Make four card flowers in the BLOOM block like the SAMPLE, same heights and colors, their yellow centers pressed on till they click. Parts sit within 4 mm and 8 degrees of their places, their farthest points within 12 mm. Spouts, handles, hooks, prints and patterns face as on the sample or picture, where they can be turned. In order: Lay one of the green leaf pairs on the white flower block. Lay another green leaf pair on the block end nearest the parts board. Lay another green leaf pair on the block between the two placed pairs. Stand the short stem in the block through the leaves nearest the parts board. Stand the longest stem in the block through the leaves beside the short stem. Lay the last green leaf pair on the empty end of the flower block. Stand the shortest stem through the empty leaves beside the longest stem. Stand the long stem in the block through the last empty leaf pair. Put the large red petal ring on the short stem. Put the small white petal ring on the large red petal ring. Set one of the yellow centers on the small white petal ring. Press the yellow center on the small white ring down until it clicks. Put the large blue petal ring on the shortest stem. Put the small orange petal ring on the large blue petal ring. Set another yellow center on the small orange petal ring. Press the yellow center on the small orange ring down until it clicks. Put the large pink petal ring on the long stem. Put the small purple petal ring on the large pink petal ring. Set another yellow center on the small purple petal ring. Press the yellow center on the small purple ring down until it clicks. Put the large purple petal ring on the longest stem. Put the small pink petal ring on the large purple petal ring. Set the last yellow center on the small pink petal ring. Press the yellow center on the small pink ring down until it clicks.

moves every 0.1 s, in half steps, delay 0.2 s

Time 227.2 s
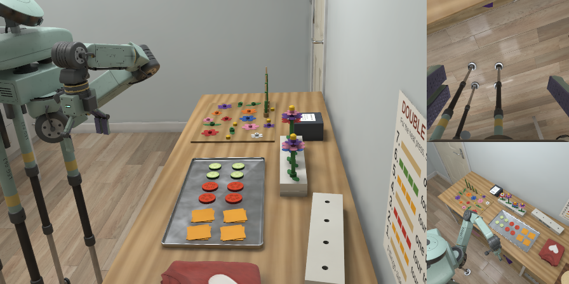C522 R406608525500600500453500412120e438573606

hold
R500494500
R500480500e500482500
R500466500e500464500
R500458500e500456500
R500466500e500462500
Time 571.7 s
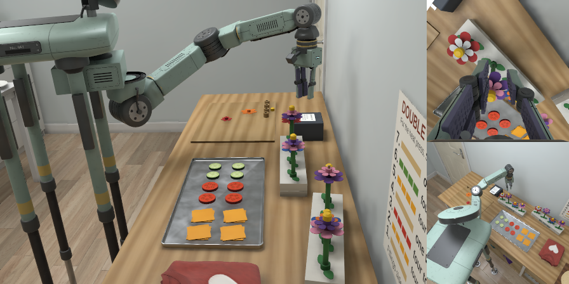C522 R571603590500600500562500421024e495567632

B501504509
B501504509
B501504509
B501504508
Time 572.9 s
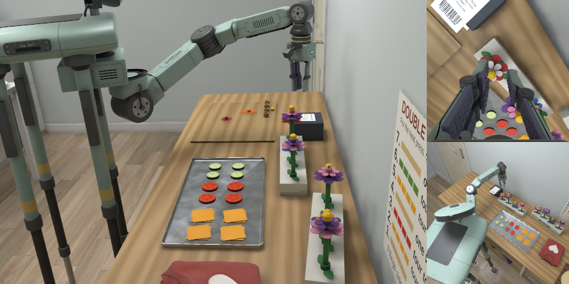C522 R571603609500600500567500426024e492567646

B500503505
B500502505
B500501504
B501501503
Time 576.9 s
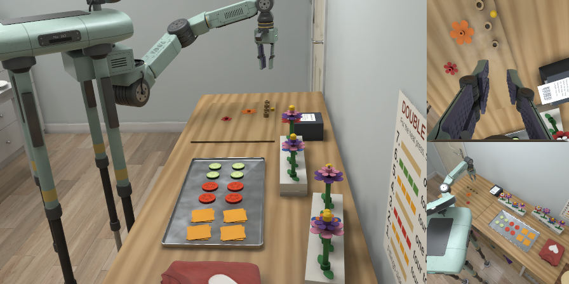C522 R551603695500600499587499451024e464567704

hold
hold
hold
hold
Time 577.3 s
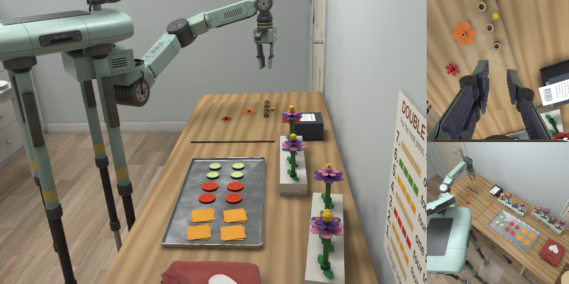C522 R551603694500600500587500451024e465567704

R507516517500510500500
R515534535500522500500
R521550548500530500500
R522558549500534500500
R521570548500536500500
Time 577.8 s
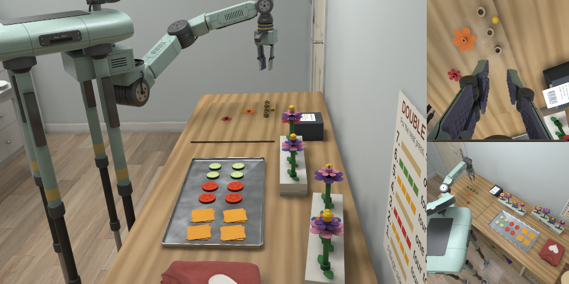C522 R553608699500600500582500442024e467571705

R520582546500534500500
R517594539502528499500
R514602529502520499500
R509600516
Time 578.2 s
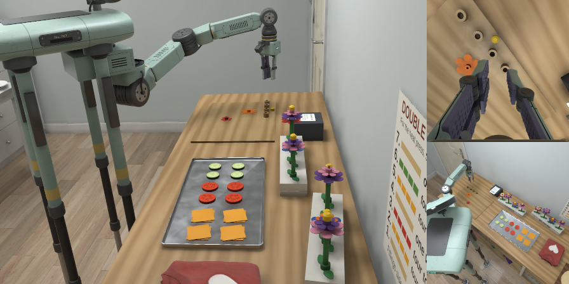C522 R558624709499600499565500424024e469581707

R502596508499504498500
R499578503
R499554503
R502524499
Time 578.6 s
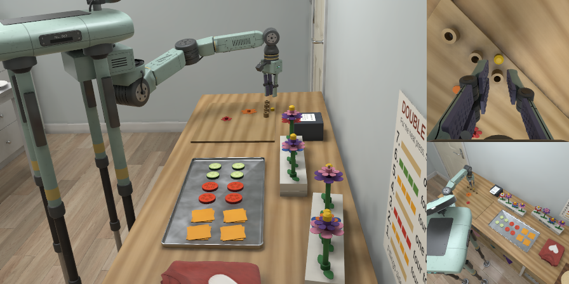C522 R559645712500600499559499419024e469591710

hold
R500500500
hold
hold
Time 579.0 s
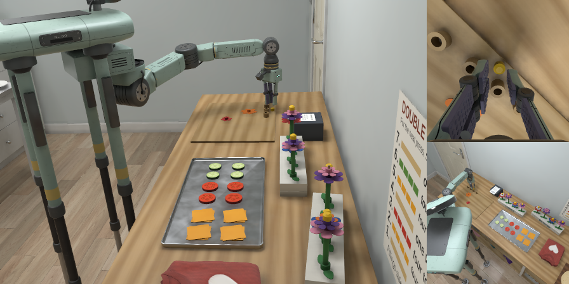C522 R559650712500600499559499419024e469592710

hold
hold
hold
R501500497
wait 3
R502514499
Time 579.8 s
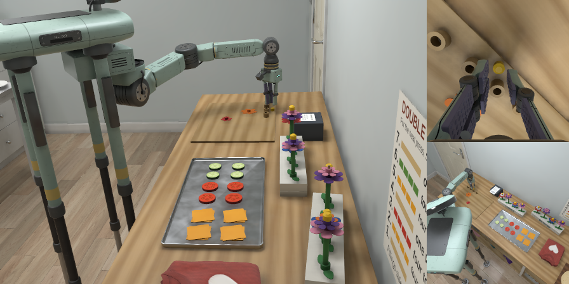C522 R559650712500600499559499419024e469592710

R504528498503498501500
R504534498
R502526499500500500500
R500514500
hold
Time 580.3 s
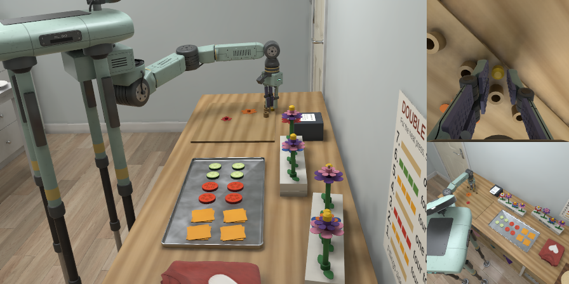C522 R560654711500600500560501420024e469594710

R500500500
R500500500500500500485
hold
hold
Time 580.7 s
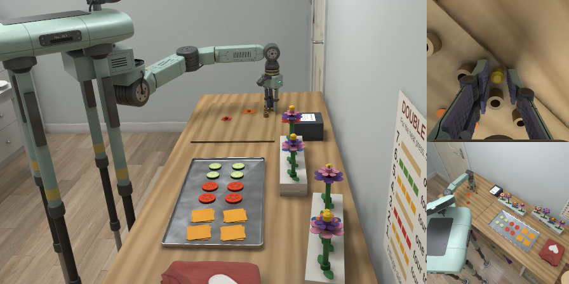C522 R560656711500600500559500419023e469595710

hold
hold
hold
hold
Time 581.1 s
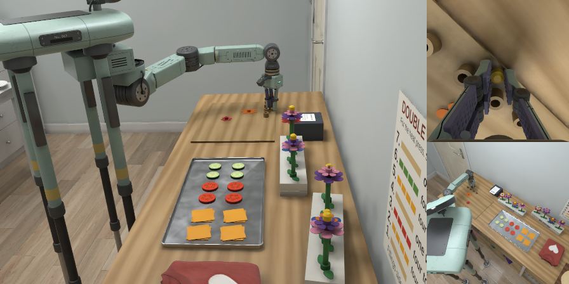C522 R560656711500600500559500419016e469595710

hold
R500476500
R500446500
R500420500
R499408498
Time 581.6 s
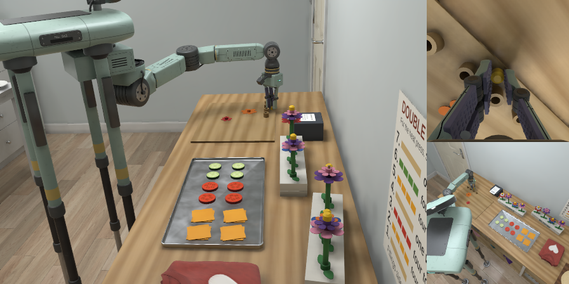C522 R560653711500600500559500420016e469595710

R499402498
R496400497
R493400495500496500500
R486400492500492500500
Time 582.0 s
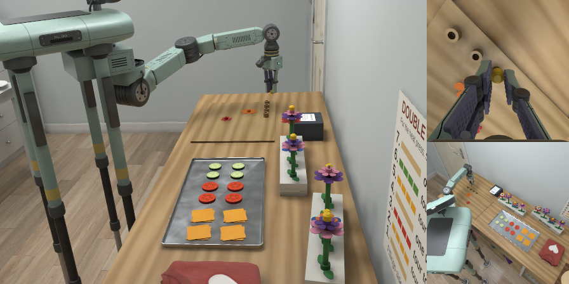C522 R560633711500600500559500420016e470585708

R481408490500486500500
R475416488501484502500
R475436488501486502500
R480456488498490501500
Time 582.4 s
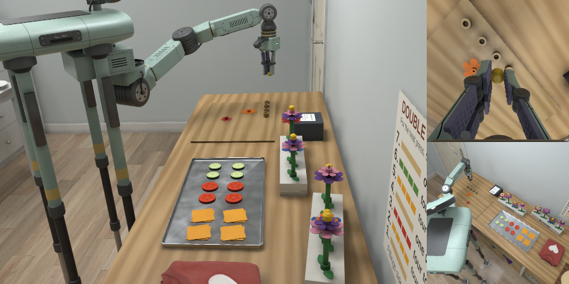C522 R556612709500600500565500424016e469575705

R489480492498494501500
R496494497
hold
hold
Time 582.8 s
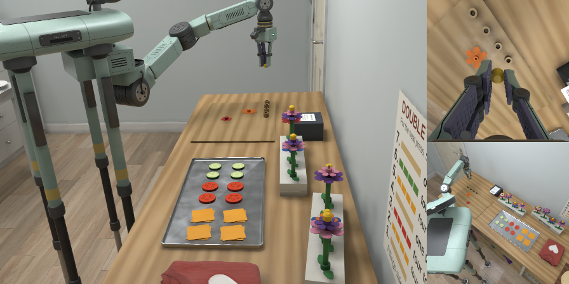C522 R553604707500600500570500429016e467570704

B500499497
B498495490
B496490479
B495485468
B493480458
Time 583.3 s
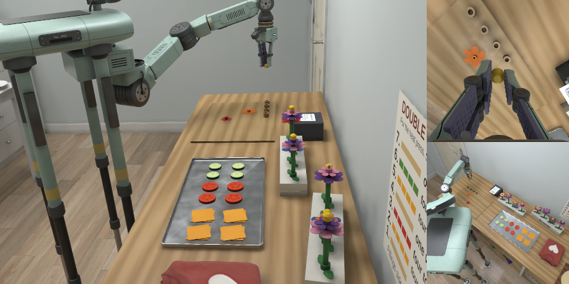C522 R554604705500600499569500428016e468570702

B491476449
B489472440
R501498497502500499500 B488469433
R500500500 B487466428
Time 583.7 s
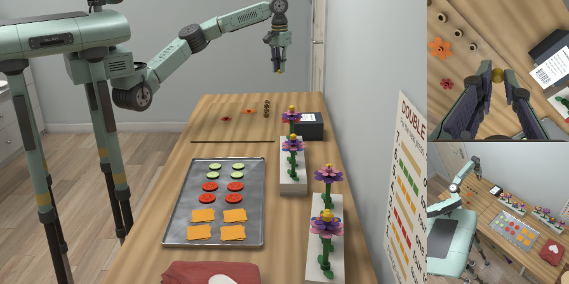C522 R567604668500600500558500419016e484570673

B486465426
B486464422
B485464421
B486465425
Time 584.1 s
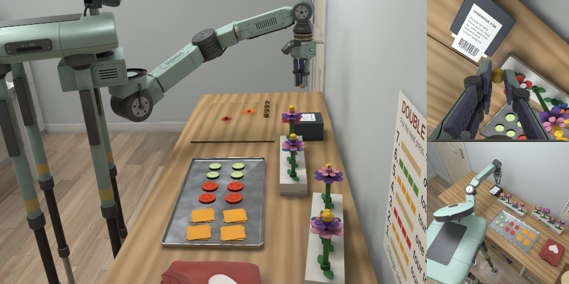C522 R576604617500600500542500409016e494570642

B487466428
B488468431
B489471438
B490475446
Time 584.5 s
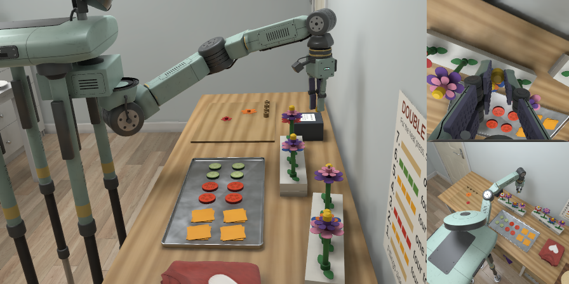C522 R574604553500600500520500402016e500570596

B492479454
B494483463
B496488474
B497493485
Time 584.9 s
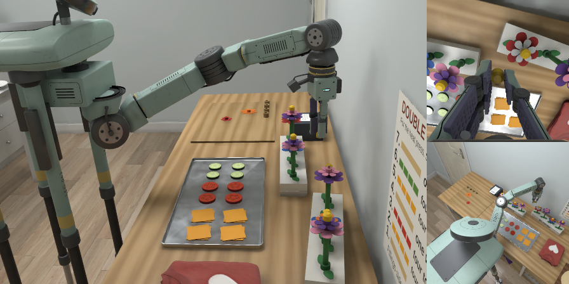C522 R563604507500600500504500400016e497570562

hold
hold
hold
hold
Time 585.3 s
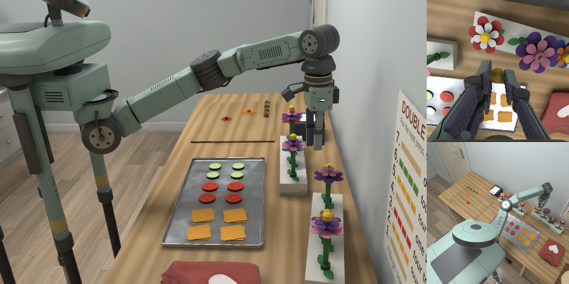C522 R558604493500600500499500400016e495570552

hold
R511500487500502500500
R524500473
R527502469500504500500
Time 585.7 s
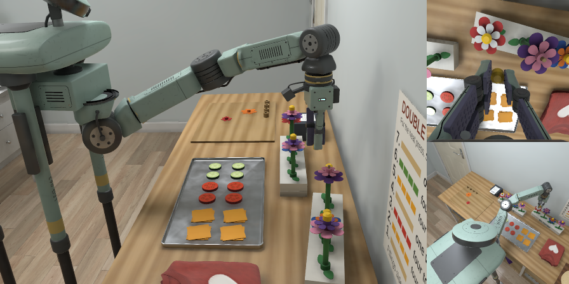C522 R558604494500600500499500400016e495570552

R522500474
R513500486
hold
hold
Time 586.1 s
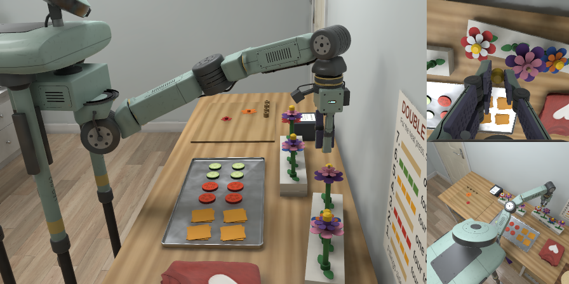C522 R563604488499600500496500400016e497571542

hold
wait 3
R501500502
hold
hold
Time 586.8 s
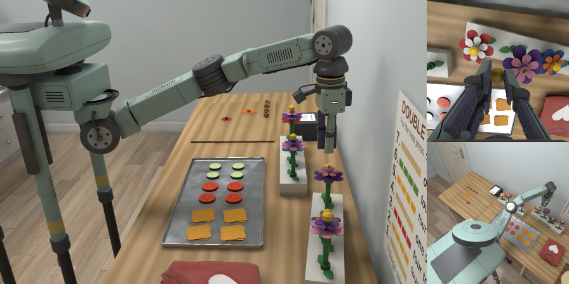C522 R564604488500600500496500400016e497571541

hold
R495502473
R492504447
R492510443
R492516456
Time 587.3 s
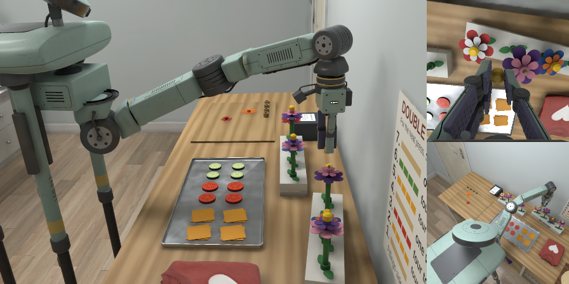C522 R563605484500600500496500400016e497571537

R495514478
R499510494
R500512500
R500514500
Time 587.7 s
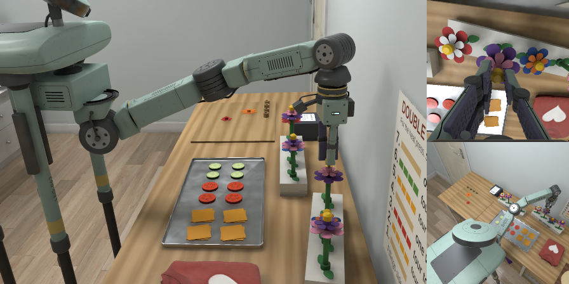C522 R562607476500600500496500400016e497573534

hold
R501502502
hold
hold
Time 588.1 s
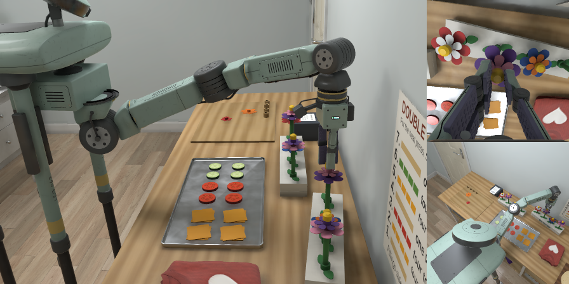C522 R562609476500600500496500400016e498574535

R500502500500500500510
R500502500500500500509
hold
hold
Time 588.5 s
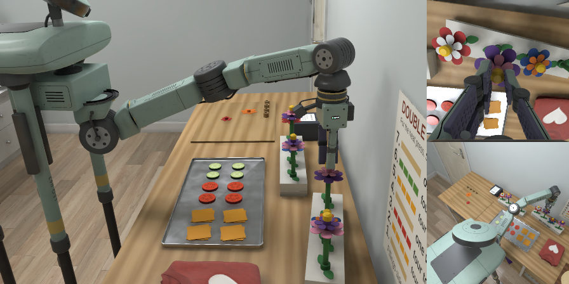C522 R562609477500600500496500400019e498574535

R499498498
R499492498
R500486500
R500484504
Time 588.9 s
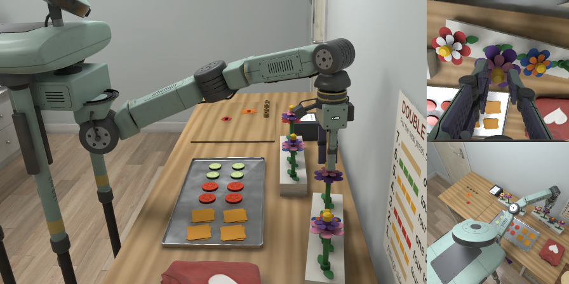C522 R562609476500600500496500400025e498573535

R501486506
R501492506
hold
hold
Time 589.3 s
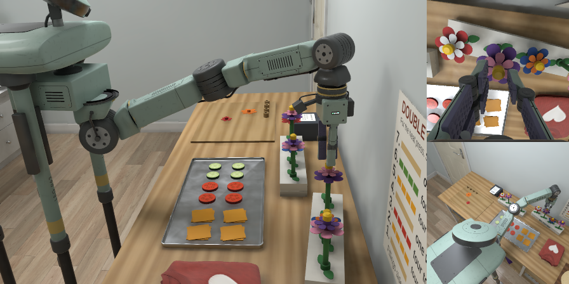C522 R562606477500600500496500400025e497572534

R500500500500500500475
hold
hold
hold
